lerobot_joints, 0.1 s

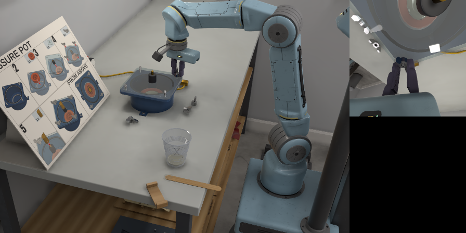R joints -24 8 -34 95 -23 92 65, 471 -37 92, 1 0 -100, 98 -21 1, 16. Torso joints 255. Camera 132 1173 732, 22 -81 -55, -96 -29 3
{"j1.pos": -24.5, "j2.pos": 8.0, "j3.pos": -33.8, "j4.pos": 95.5, "j5.pos": -23.2, "j6.pos": 92.4, "j7.pos": 64.7, "grip.pos": 22, "t1.pos": 255.2}

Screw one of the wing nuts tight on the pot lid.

{"j1.pos": -25.1, "j2.pos": 7.9, "j3.pos": -34.7, "j4.pos": 95.8, "j5.pos": -23.1, "j6.pos": 92.2, "j7.pos": 73.5, "grip.pos": 0, "t1.pos": 255.1}
